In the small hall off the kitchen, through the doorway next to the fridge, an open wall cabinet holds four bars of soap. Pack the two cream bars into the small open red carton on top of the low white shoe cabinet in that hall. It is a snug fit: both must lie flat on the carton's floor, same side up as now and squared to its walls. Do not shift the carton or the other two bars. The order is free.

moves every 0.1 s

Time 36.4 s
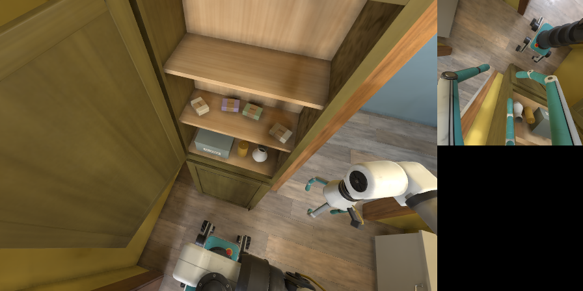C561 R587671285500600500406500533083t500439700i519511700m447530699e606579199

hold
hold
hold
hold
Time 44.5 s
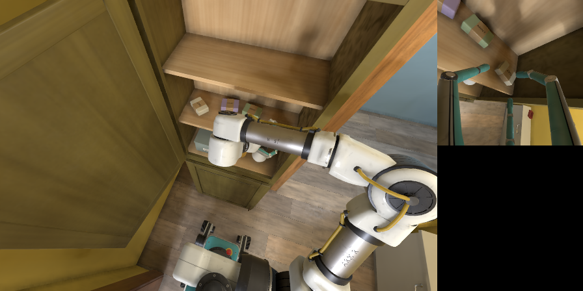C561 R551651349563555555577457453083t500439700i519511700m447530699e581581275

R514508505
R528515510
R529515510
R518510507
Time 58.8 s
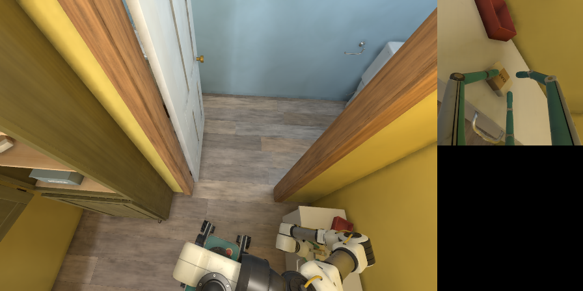C561 R650815245586549483506458410052t500465698i519511700m466520699e628700251

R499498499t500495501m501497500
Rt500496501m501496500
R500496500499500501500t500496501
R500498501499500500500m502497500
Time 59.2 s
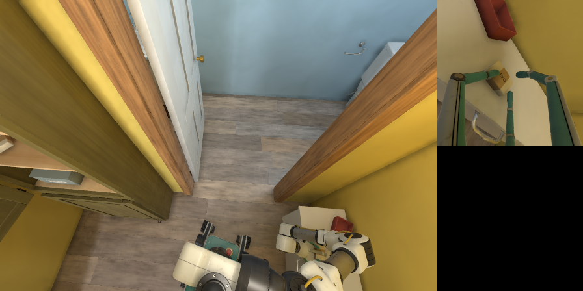C561 R650815245585549483507458410051t500465698i519511700m467519699e629699251

Rt500499500
Rt500487501m488507501
R499498500m488507501
Rt500487501m488507501
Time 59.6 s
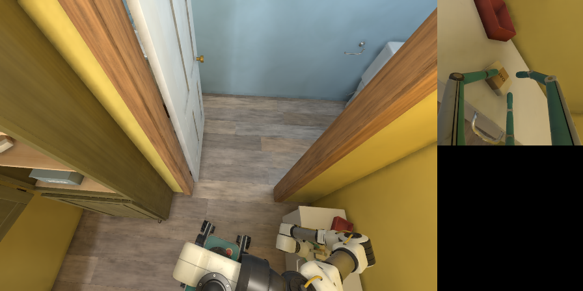C561 R650815245586549483506457410060t500461698i519511700m459523700e629699251

Rt500487501m489507500
Rt500486501m490506499
Rm491505499
Rt500486501
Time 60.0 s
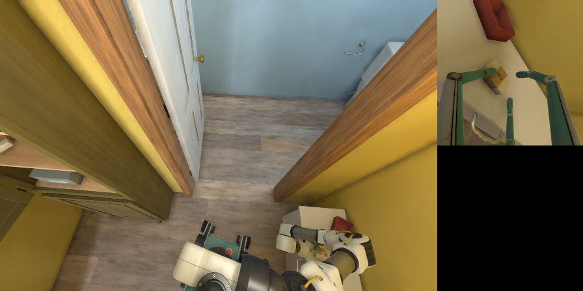C561 R650814245586549483506458410072t500456699i519511700m447530699e629699251

hold
Rt500486501
Rt500486500
hold
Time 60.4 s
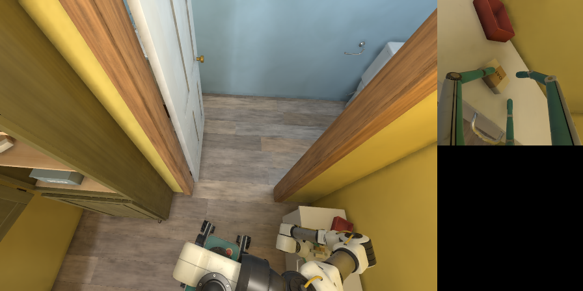C561 R650814245586549483506458409075t500454699i519511700m445531699e629699251

Rt500486500
hold
Rt500486500
hold
R498501501
R498496501
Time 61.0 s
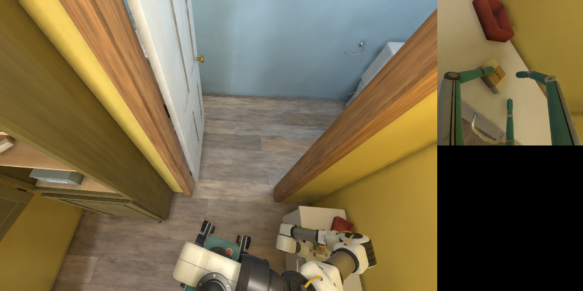C561 R650814245586548483506458409077t500451699i519511700m445531699e629699251

R498488501t500486500
R499481501t500486500
R499477500t500486499
R499481499t500496500
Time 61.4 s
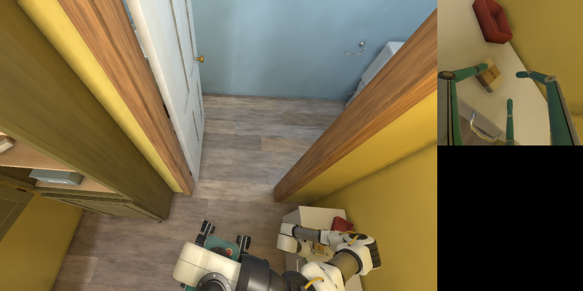C561 R650810245585549483507458410088t500435699i519511700m445531699e631695250

Rt500502501
Rt500505501
Rt500504501m500501501
hold
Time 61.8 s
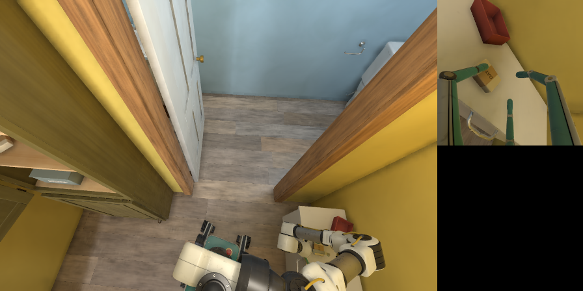C561 R649807245585549483507457410086t500437700i519511700m445532700e632693249

hold
Rt500491499i494496500m512493500
Rt500490499m512493500
Rt500492500i494496500m511494500
Rt500496501i494497500m508495501
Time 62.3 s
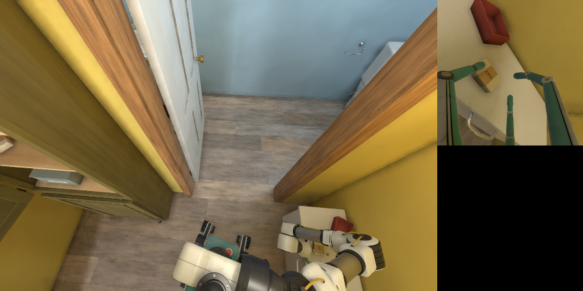C561 R649807245585549483507457410079t500428699i514507700m456525700e632693249

Ri496498500m508496501
Rt500499500m508496501
Rm508495501
Rm508495501
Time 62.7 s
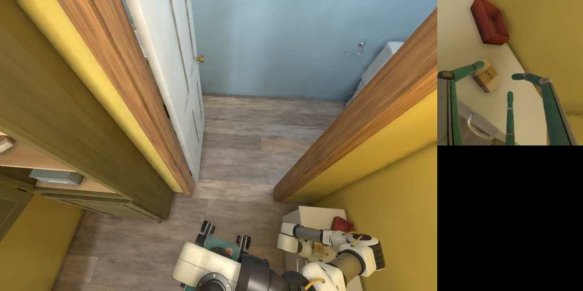C561 R649807245585549483507457410070t500426700i510505700m466520701e632693249

Rm508495500
Rm509495500
Rm509495499
Rm508495499
